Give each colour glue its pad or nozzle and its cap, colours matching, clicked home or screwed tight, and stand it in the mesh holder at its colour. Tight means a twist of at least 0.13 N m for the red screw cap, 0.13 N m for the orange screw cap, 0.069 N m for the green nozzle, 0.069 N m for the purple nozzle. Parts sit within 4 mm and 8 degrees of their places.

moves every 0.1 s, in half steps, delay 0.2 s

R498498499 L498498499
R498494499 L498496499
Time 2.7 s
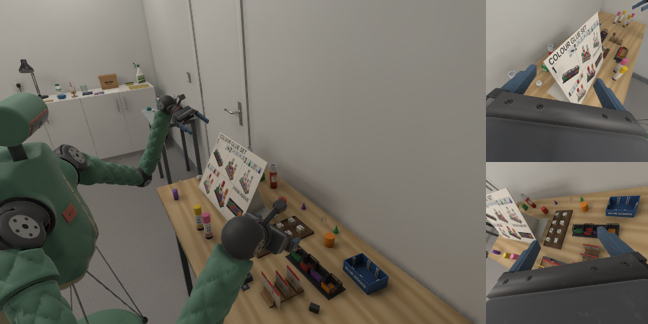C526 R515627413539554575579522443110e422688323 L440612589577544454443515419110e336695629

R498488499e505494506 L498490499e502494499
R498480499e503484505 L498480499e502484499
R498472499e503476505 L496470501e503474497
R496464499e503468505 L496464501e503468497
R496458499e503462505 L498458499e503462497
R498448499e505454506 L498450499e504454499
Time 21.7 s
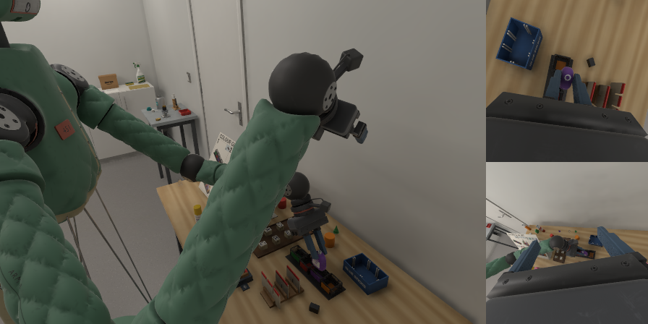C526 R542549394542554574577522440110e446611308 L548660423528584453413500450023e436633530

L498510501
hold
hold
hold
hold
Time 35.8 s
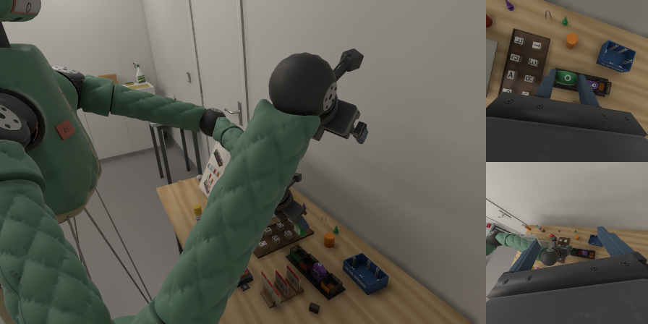C526 R542549394542554574577522440110e446610308 L537655447545585527550501414042e458594546

L498518501
hold
hold
hold
hold
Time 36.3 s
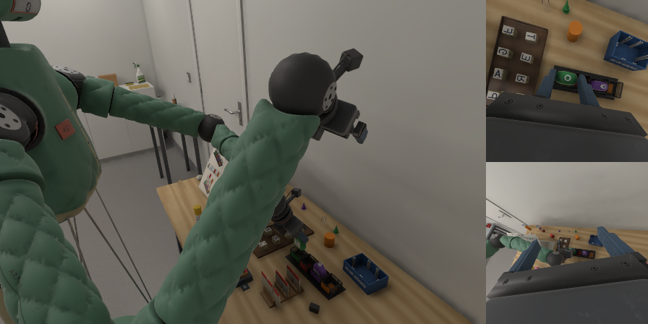C526 R542549394542554574577522440110e446611308 L537663447545585527550501414042e457597545

hold
L497494503
L497494505
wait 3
L498506499498500499500
L499516498
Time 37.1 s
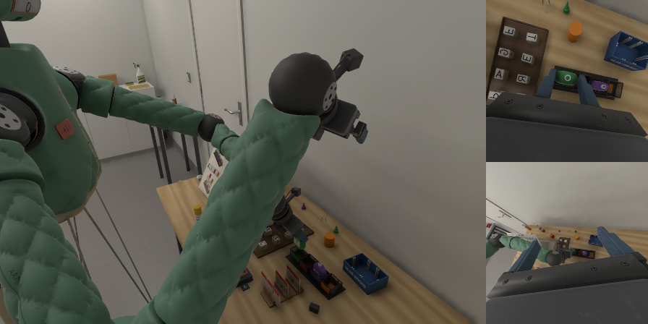C526 R542549394542554574577522440110e446611308 L537663447545585527550501414042e457597545

L496534499
L496546499
L496548501
L498536501
L498524501
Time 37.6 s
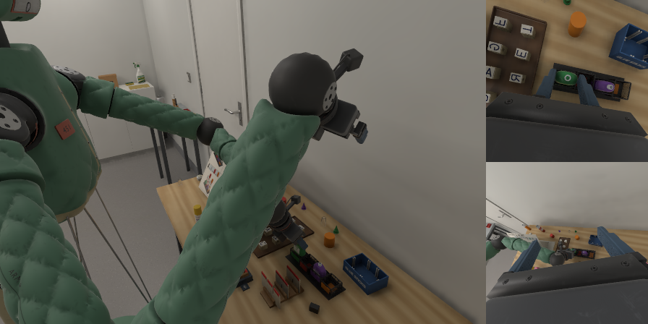C526 R542549394542554574577522440110e446611308 L537671447545585526550500414042e455600544

L498516501
hold
hold
L498496499
hold
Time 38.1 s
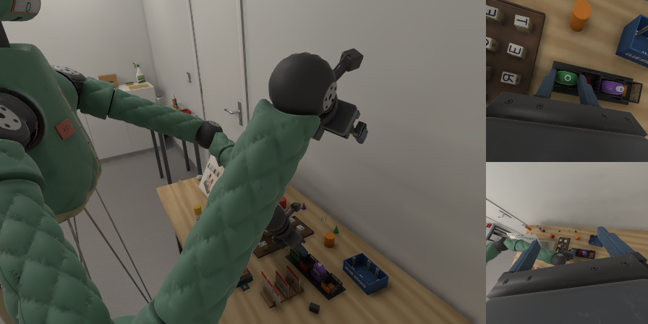C526 R542549394542554574577522440110e446611308 L537676447545585526550500414042e454603543

hold
hold
L498496501500500500513
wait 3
R497498503498500499460 L498490501
R498500506497500497460 L498478501
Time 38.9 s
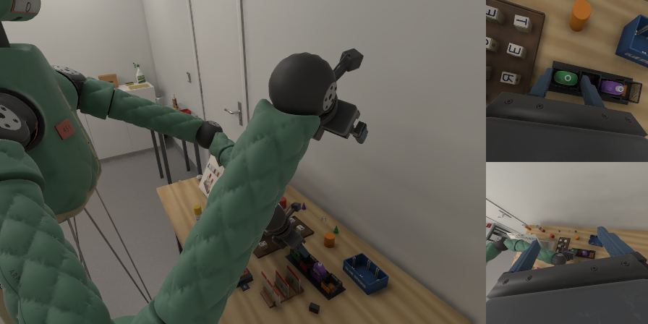C526 R542549394542554574577522440110e446611308 L537676447545585526550500414055e454603542

R499506512493498494460 L498464501
R501514521486494490460 L495452503498500499500
R505530536472488482470 L489448510492500498500
R512552557454482471500 L478450521485498496500
R516568571443478464500 L464452536473496493500
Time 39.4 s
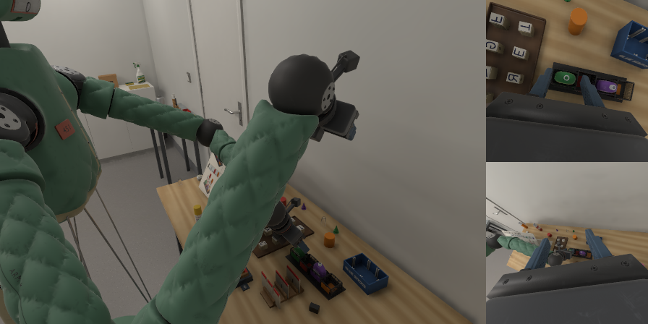C526 R543551396542556571579516441057e446610308 L537671447546585526550500413055e455601544

R517568575441474466500e538482527 L448448546463496490500e452512601
R517570575438470467500e543482534 L435446559457492489500e436516617
R517570577438468469500e547480539 L421448566457486491500e421524618
R515572576439464472500e546482543 L409456569462480494505e416528608
R515572578441460474500 L400462573469474498500e412528597
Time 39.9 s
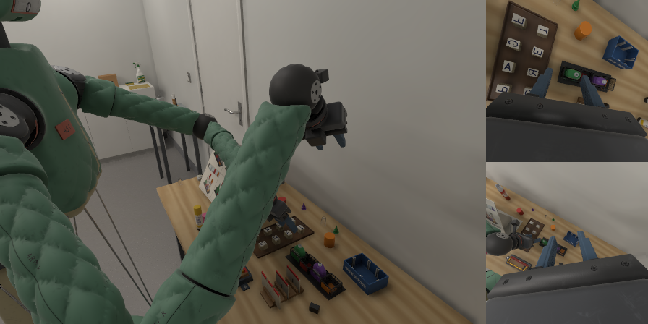C526 R547568413548572550587469462040e454604312 L527658456551586506552475419055e445602567

R516572581444456477500 L399470577475472502500e415522585
R514572587448452478500 L396476580479470503500e413518580
R513572590449448480500 L398480587482468504500e414510577
R510570594453446481500 L401482592486468505500e410504575
R508570593457444484500 L407484600489470503500e407494577
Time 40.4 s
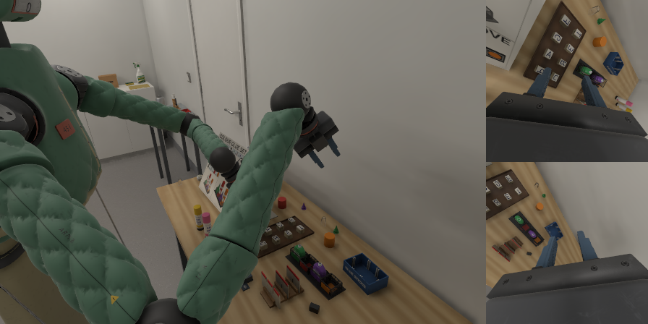C526 R552588434551581528580443519040e465600323 L502649475553585494567454442060e422607593

R508572595458442485500 L412486607491472504500e400486581
R508568593462442486500 L421488610493476502500e399476579
R506568595464440486500 L425490613495478503500e397462576
R506570597466438487500 L435492599498480501500
R502572594467438491500 L452494572498486501500
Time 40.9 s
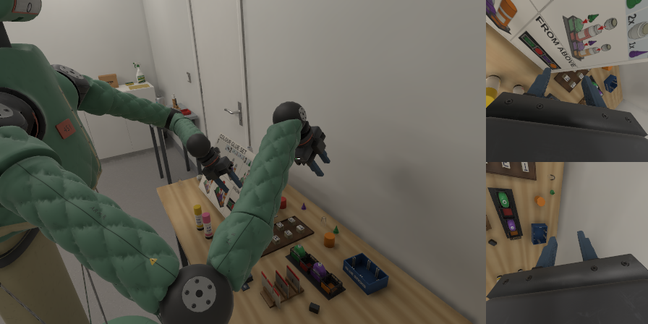C526 R555607458551583521548452573040e474598337 L479645501552586499580451465060e396605614

R502576594466440495500 L471496546499490502500
R503576592468442498500 L486496523
R500578593468444502500 L494498507
R495578588469446508500e526498606
R490576586469450515500e523500618
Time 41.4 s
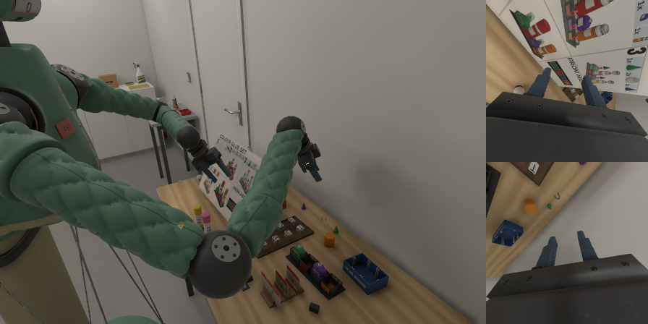C526 R557629485544587522493480598040e484595360 L469644518551586503584452476060e379598626

R487576579472456520500 L496496499
R486572577473460524500
R483574572474464528500
R483574566478468529500
R485570558480472528500
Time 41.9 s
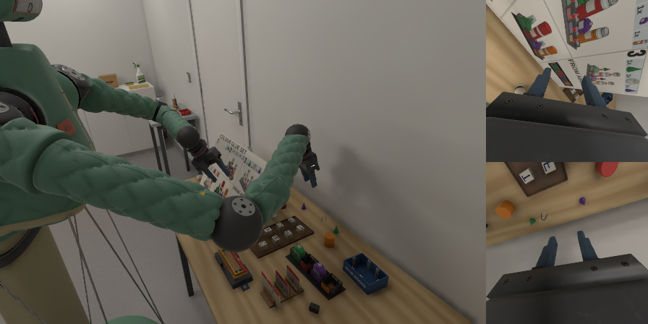C526 R555648505524596513458499591040e488594383 L468644519550586503584452476060e379598626

R488564544486478521500
R490558528492484514500
R494550509e482522561
R496536501499498502500e482522543
R499522498
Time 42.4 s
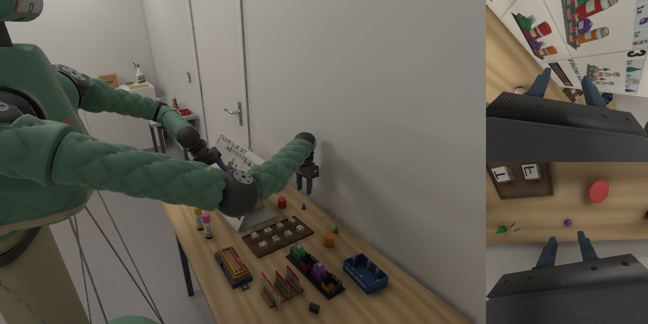C526 R552668519500600500437500578040e486595412 L468644519550586503584452476060e379598626

hold
hold
hold
L499498498
hold
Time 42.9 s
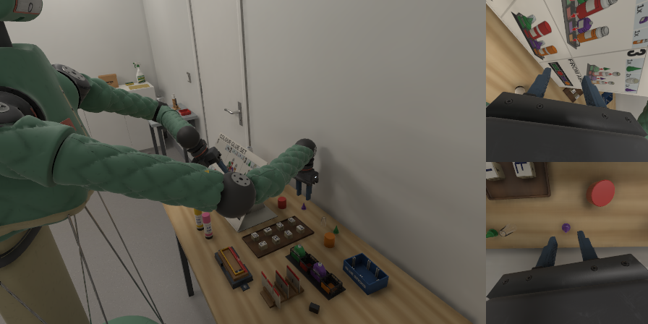C526 R552672520500600500437500578040e485597413 L468644519550586503584452476060e379598626

R497494495 L500498494
R497492495 L500498492
R497494495
hold
hold
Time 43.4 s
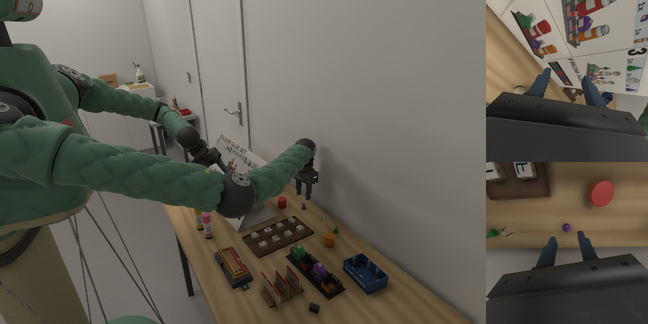C526 R552672519500600500437500578040e485597412 L469644518550586503584452476060e380598625

hold
R501506498
R501518498
R501534496
R501546498 L499498498
R501546498
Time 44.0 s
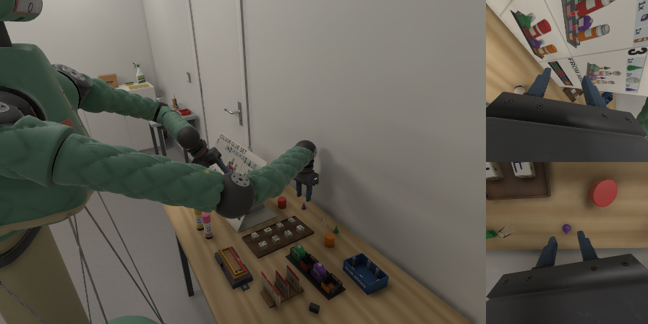C526 R552675519500600500437500578040e485598413 L469644518550586503584452476060e380599625

R501538498
R499524496
R497516497
R497506497
hold
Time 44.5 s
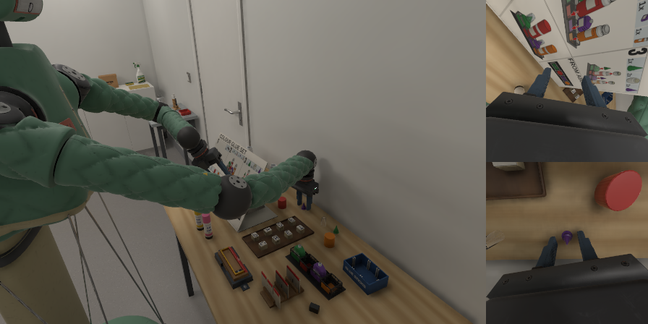C526 R553685519500600500437500578040e482602417 L469644518550586503584452476060e380599625

hold
R499496498500500500474
hold
hold
hold
hold
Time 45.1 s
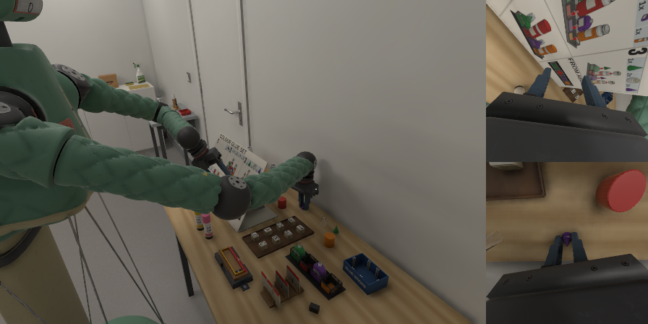C526 R553686519500600500437500578015e482602417 L469644518550586503584452476060e380599625

hold
R497484497
R497470497
R499452498501500498500
R500440494503500497500
R502438476507500489500e512492462
R505442458511500480500e511500426
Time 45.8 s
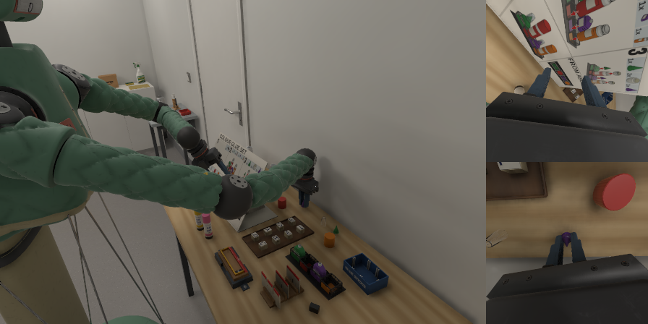C526 R553679519501600500437500578015e484599413 L469644518550586503584452476060e380599625

R505450441516500471500e507506396
R506448431519500466500e504504383
R503450418519500466500e496504373
R503450410516500469500e489502377
R502450397513502474500e484500380
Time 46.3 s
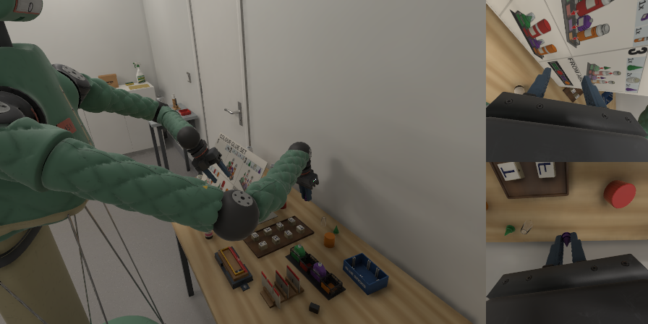C526 R554667508520597510438505578015e486599389 L469644518550586503584452476060e380599625

R499452388507502481500
R497454379501502488500
R494456374497502495500
R493464372493502502500
R491472369492502508500
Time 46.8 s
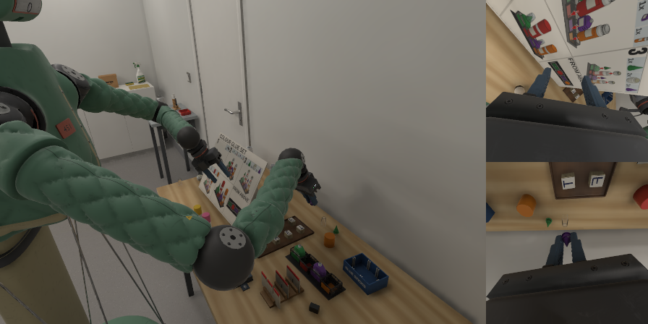C526 R554654479540590518440511579015e481594350 L469644518550586503584452476060e379598626

R489486371489502518500
R486498374489502526500e479480439
R486510382487500532500e483484454
R484518388486500536500e487490470
R486524405486500536500
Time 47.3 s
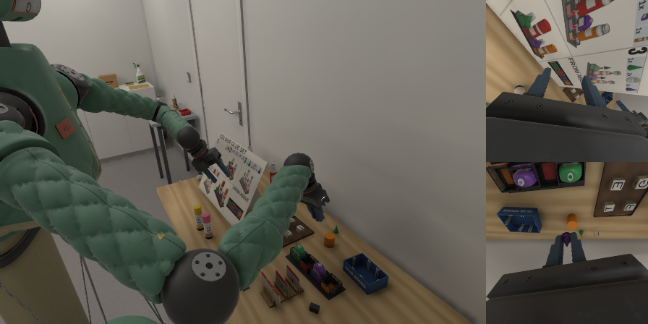C526 R552650450531594511440510580015e476588332 L469644518550586503584452476060e379598626

R487528416489500534500
R489530441491500525500
R493530463494500515500
R494530484
R497526495
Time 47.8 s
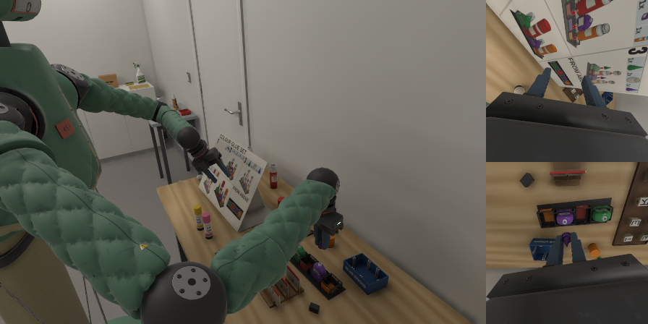C526 R549657426503600501439501579015e473585324 L469644518550586503584452476060e379598626

R498514499
hold
R498498499
hold
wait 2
R498496501
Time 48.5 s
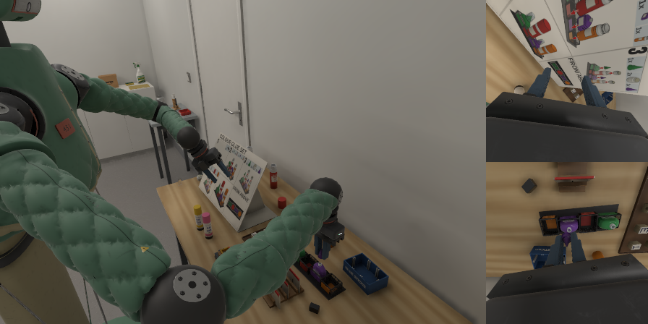C526 R549662424500600500439500579015e472587324 L469644518550586503584452476060e379598626

hold
hold
R498498501
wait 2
R498504501500500500492
R497512503500500500492
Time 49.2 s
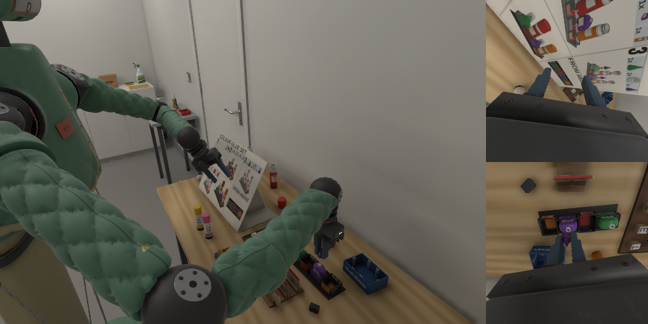C526 R549662425500600500439500579015e472587325 L469644518550586503584452476060e379598626

R497524503500500500492
R497532503
R498532501
R499526502
R498516499
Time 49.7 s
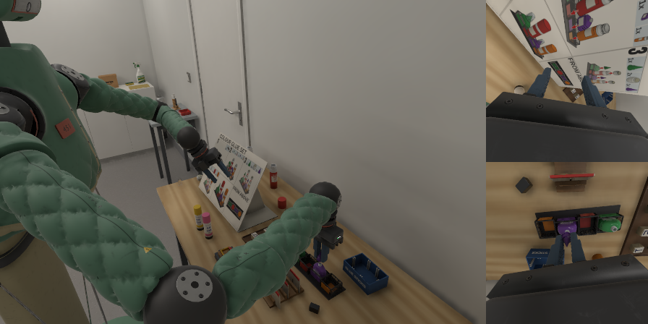C526 R548668425500600500439500579015e472590327 L469644518550586503584452476060e379598626

R498510499500504500500
R498502499500526500500
R498502499500552500500
R498502499500582500500
R498502499500602500500
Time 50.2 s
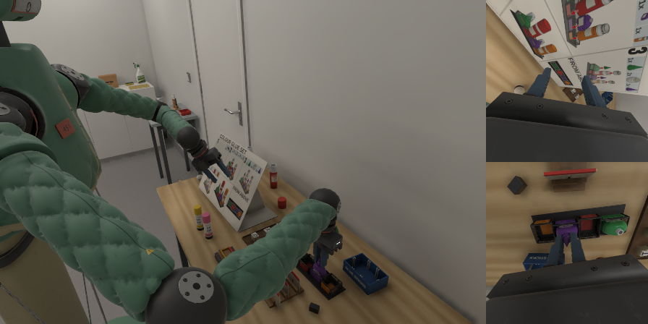C526 R549672426500600500444500583015e472591327 L469644518550586503584452476060e379598626

R498502499501614498500
R498502499501616498500
R498502499502616499500
R498504499502616501500
R498502499502618501500
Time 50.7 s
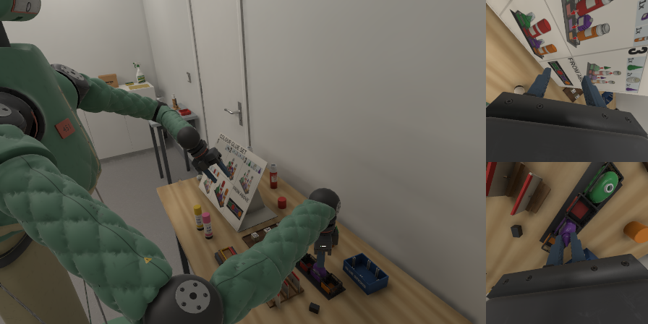C526 R549672426500600499536501593015e469597328 L469644518550586503584452476060e379598626

R498502501500618500500e489540520
R498502501501616498500
R498502499501618498500
R496502499500618500500
R498502499500616500500
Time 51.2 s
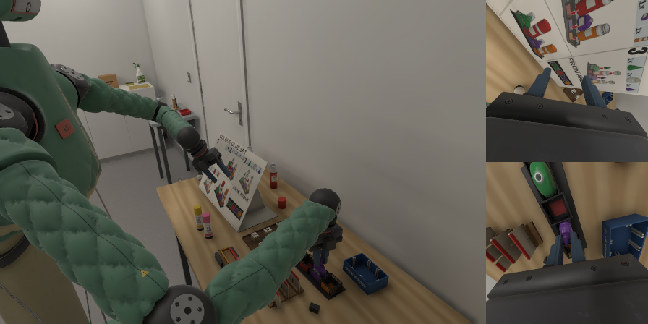C526 R549672426500600500596500528015e467604330 L469644518550586503584452476060e379598626

R498502499500618500500
R498502499501618498500e485544525
R499502498501616498500
R499502498500616500500
R499502498500616500500
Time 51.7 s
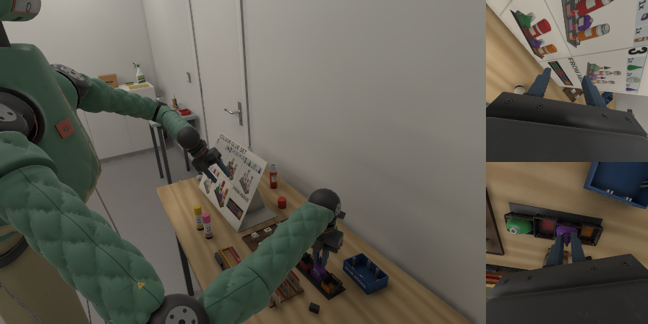C526 R548672426500600500566500425015e462614333 L469644518550586503584452476060e379598626

R498502499500618500500
R498502499500616500500e482546537
R499502498500618500500
R498502499500616500500
R498502499500618500500
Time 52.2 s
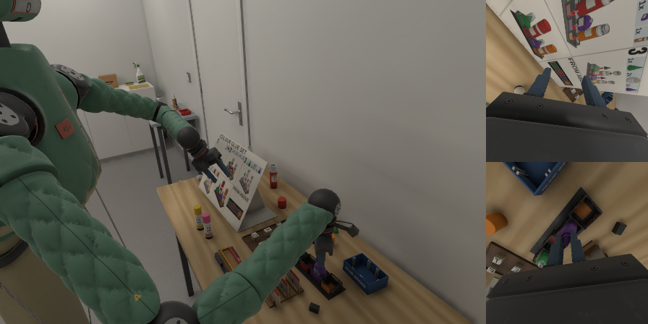C526 R549672426500600500480500402015e458622337 L469644518550586503584452476060e379598626

R498502499500616500500
R498502499500616500500e478548550
R496502499500616500500
R496502499500610500500
R499502498500570500500
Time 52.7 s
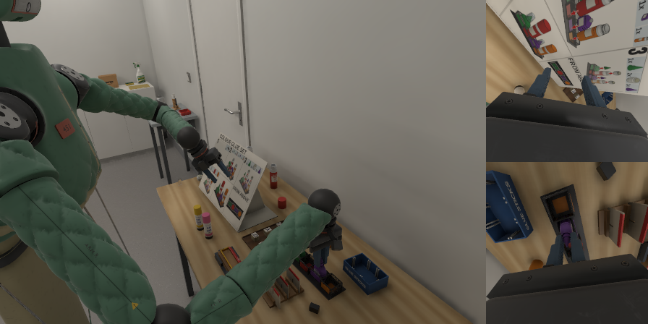C526 R549672426500600500406500466015e452633345 L469644518550586503584452476060e379598626

R499502498500532500500
R499502498
hold
hold
R498500499
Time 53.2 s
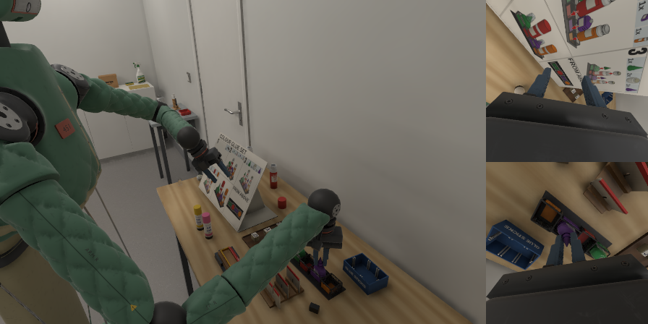C526 R549672426500600500402500518015e449639350 L469644518550586503584452476060e379598626

R498496499500500500513e511490499
Re513488497
hold
hold
R499496498500494500500
R499496498500466500500e525462476
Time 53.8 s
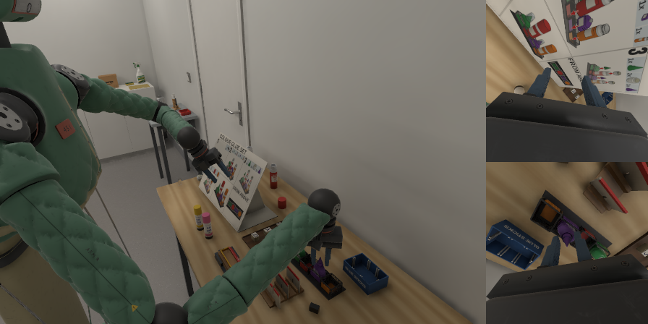C526 R549672426500600500402500518028e450637349 L469644518550586503584452476060e379598626

R499498498500436500500
R499496496500410500500
R498498499502396501500
R501494496502390501500
R499496498500390500500
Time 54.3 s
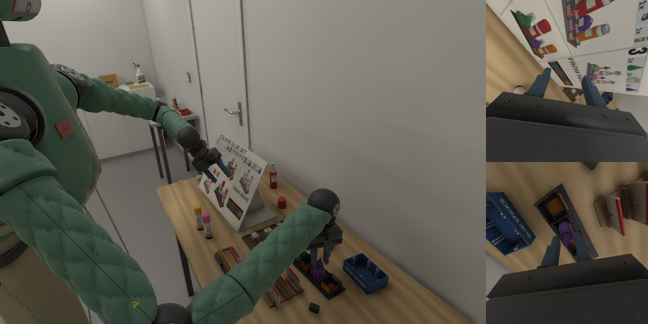C526 R548672426500600499408500460028e455627341 L469644518550586503584452476060e379598626

R496498499500388500500
R498498499500388500500
R499496498502388501500
R498496499502390501500
R499496498500388500500
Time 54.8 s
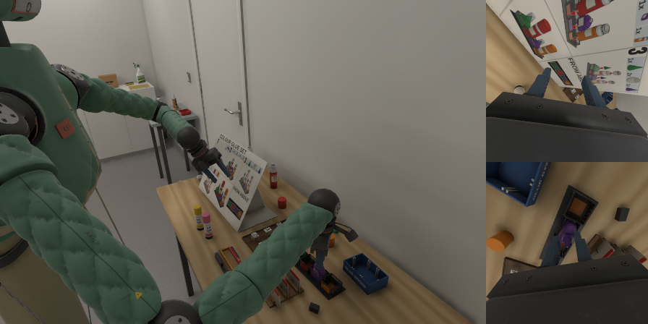C526 R548672426500600500482500402028e461617334 L469644518550586503584452476060e379598626

R498496499500390500500
R498496499500392500500
R498496499500390500500e518478503
R498496499500388500500
R498496499500390500500
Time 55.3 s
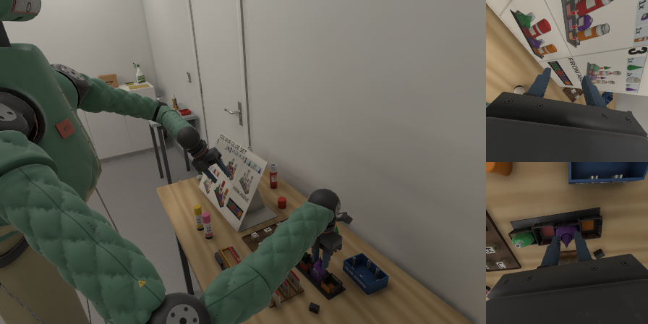C526 R549672425500600499572499431028e465608330 L469644518550586503584452476060e379598626

R498496499500388500500
R498498499500390500500
R499498498500398500500
R498496499501416502472
R498496499499450502500
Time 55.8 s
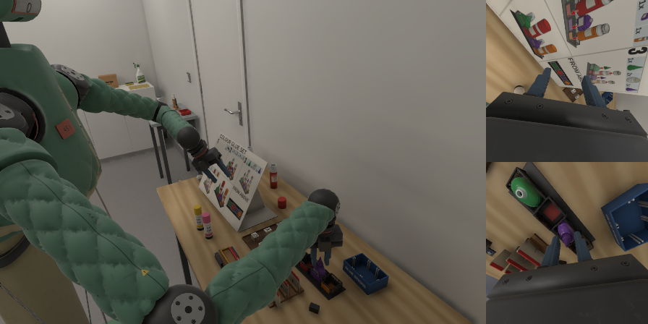C526 R549672425501600500599499512028e467602329 L469644518550586503584452476060e379598626

R498496499500480500500
hold
R498498499500504500500
R498500499500524500500
R498502499500550500500
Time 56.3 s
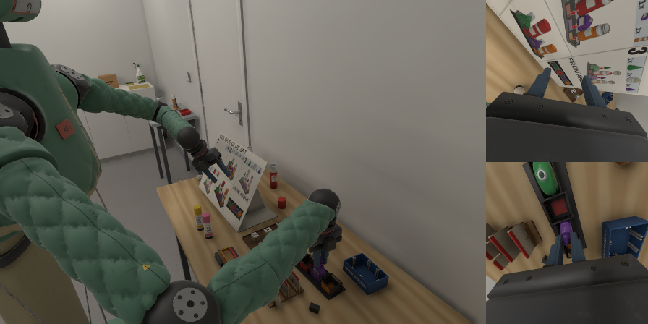C526 R549672425500600500591500541015e469599328 L469644518550586503584452476060e379598626

R498504499500578500500
R498504499500600500500
R498504499502610501500
R498504499502610499500e488540522
R498504499501612498500
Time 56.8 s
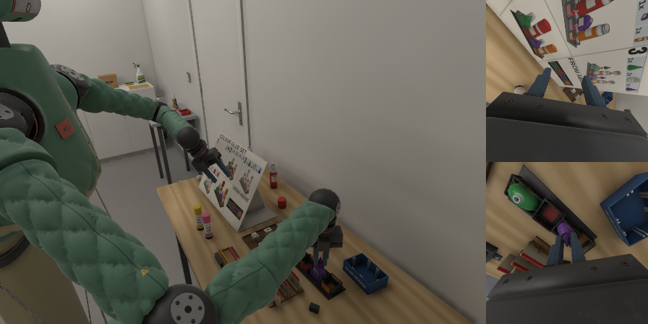C526 R548672425500600500596500473015e467604329 L469644518550586503584452476060e379598626

R500504500500614500500
R500504500500612500500
R500504500501612498500
R500504500501610498500
R500504500502610499500
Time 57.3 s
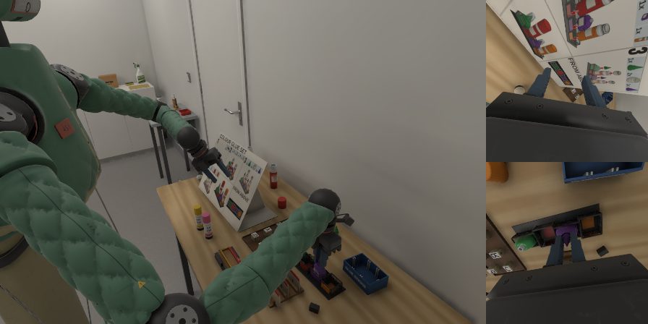C526 R548672426500600499531499405015e463612332 L469644518550586503584452476060e379598626

R500504500501612498500e482544528
R498504499501612498500
R498502499501610498500
R501502498502614499500
R498502499502612501500
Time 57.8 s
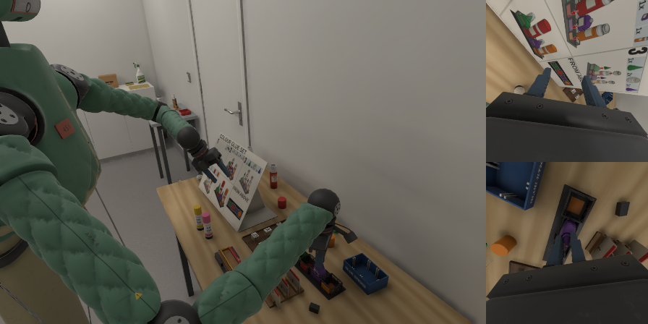C526 R548672426500600499439500421015e458621337 L469644518550586503584452476060e379598626

R499502498502612499500e479548542
R498502499501612498500
R498502499500606500500
R498502499500568500500
R498502499500528500500
